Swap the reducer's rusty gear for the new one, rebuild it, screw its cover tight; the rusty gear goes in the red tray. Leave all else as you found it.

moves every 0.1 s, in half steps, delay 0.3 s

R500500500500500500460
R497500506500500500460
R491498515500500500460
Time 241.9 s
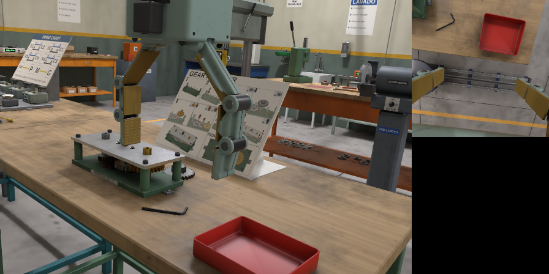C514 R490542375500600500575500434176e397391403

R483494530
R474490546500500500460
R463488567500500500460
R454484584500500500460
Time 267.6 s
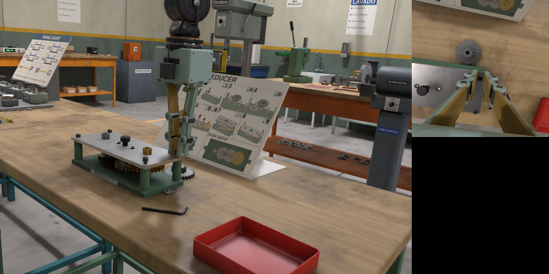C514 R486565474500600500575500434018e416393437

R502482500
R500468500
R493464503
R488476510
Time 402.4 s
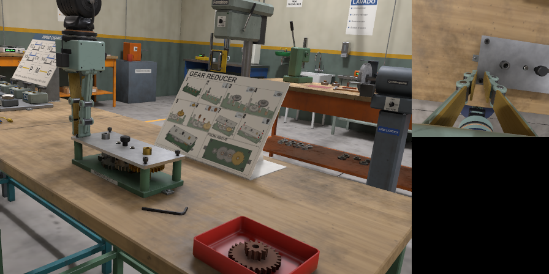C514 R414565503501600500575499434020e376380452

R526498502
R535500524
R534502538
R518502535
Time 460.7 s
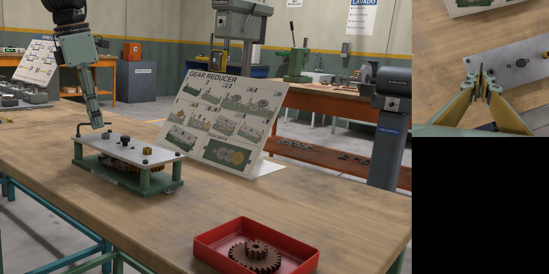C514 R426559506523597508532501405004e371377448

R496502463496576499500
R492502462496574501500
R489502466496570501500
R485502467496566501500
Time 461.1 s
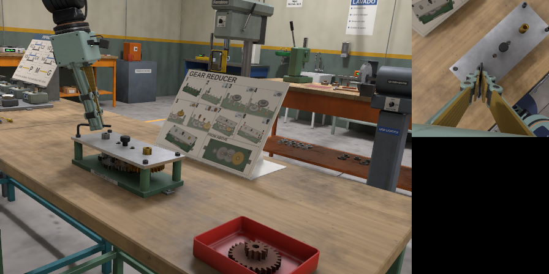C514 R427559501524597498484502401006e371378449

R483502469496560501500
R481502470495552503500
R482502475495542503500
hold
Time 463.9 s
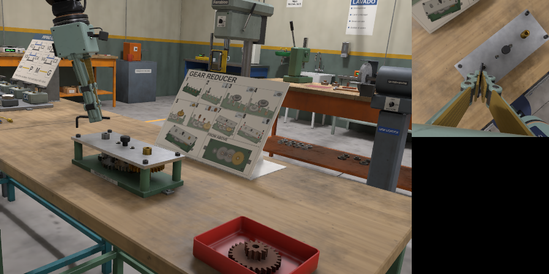C514 R425554507524597503516499401004e368376447

R500500524502452500500
R500500524502456500500
R500500524500458502500
R500500524500458502500
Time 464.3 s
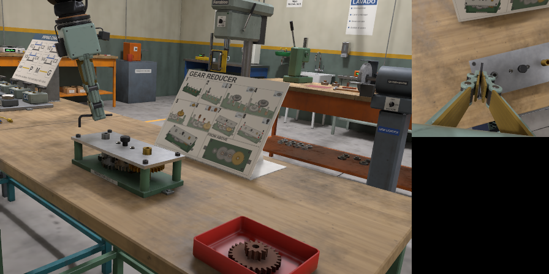C514 R425554513521597513554499416004e369376446

R500502524502458500500
R500500522502458500500
R500500522502458500500
R498500524502456502500
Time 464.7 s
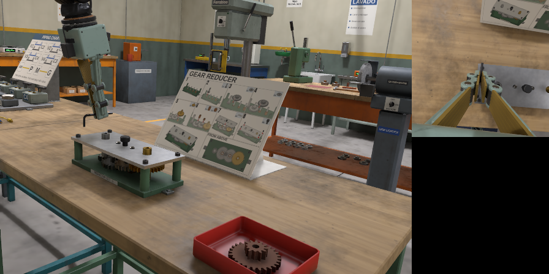C514 R425554518516597518578499437004e371377447

R498498524502456500500
R500498524502454500500
R500500526500452500500
R501502531500448502500
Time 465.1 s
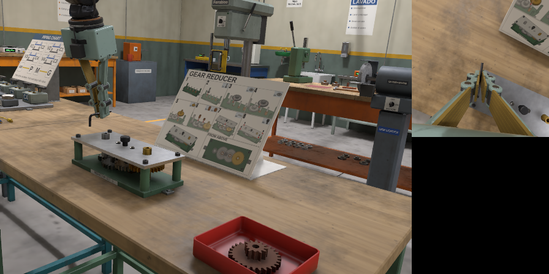C514 R425554523509597522594499466004e374378448

R499500532502444502500
R501500533502442500500
R499500530502442500500
R500502526502452500500
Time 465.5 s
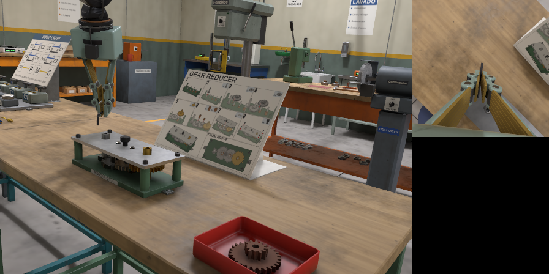C514 R425554530499597523600500505004e379381451

R499504516502468502500
R501508508502482500500
R502512502
R500510500
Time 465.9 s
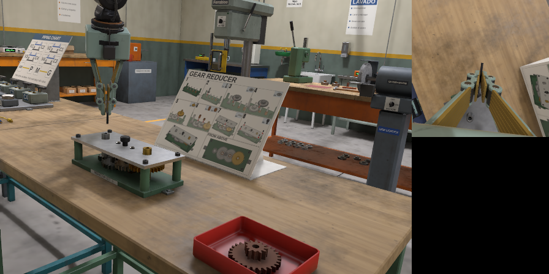C514 R425555535491597522592500539004e384384456

hold
hold
hold
hold
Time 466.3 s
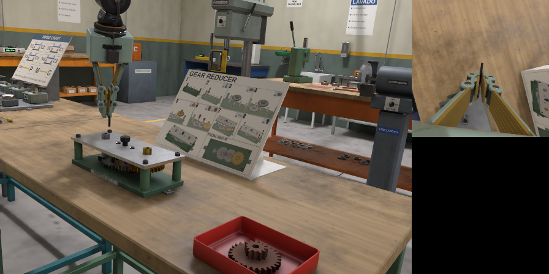C514 R425557536490597522591500542004e385385457

R501502496
R503502492500498502500
R504504488502496502500
R504506487
R502506490
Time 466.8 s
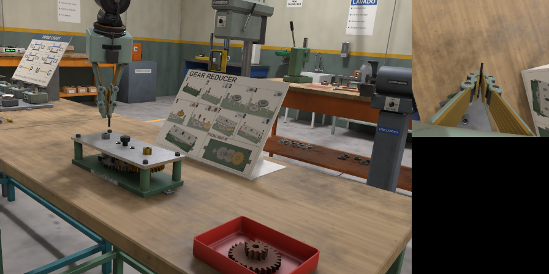C514 R426557535490597522590500543004e385385457

R501506496
R502508500
R502508500
R500504500
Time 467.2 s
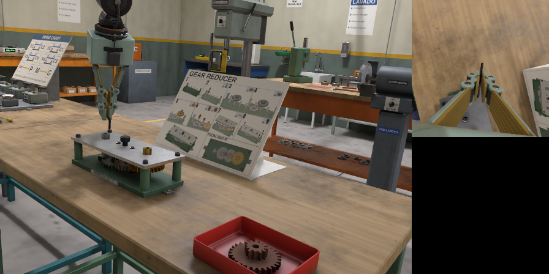C514 R426558533489597523590500544004e386385456

hold
hold
R506500503500514500500
R513500504500532500500
R517500505500542500500
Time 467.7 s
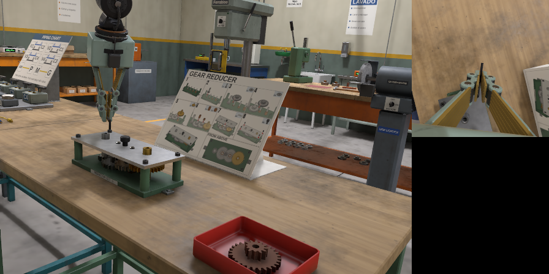C514 R426559533489597523590500544004e387386457

R520500503500548498500
R524502502500554498500
R526502500500558498500
R525500498502556500500
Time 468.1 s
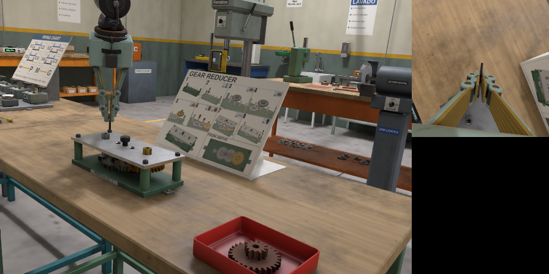C514 R429559534494597525598500521004e386385457

R523500496502552500500
R523500494500552498500
R522502491500550498500
R520500489500548498500
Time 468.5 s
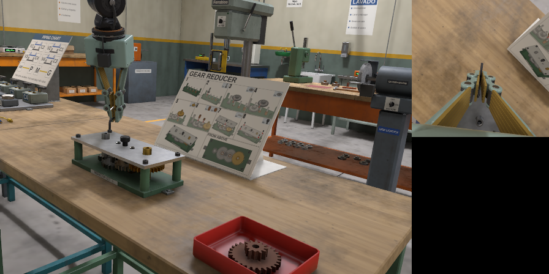C514 R434559534504597525598501481004e384385456

R518500489500548498500
R518502487500546498500
R517502485500548500500
R517502483500550500500
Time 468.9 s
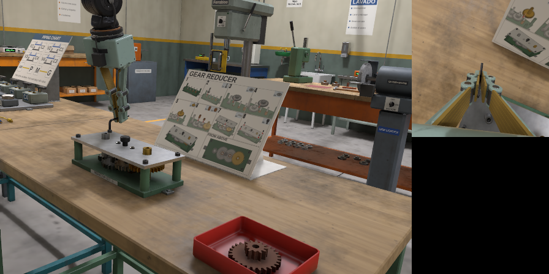C514 R438559533513597522586500449004e382384457

R515500482500550498500
R513500480500552498500
R514502476498554498500
R512502474498556500500
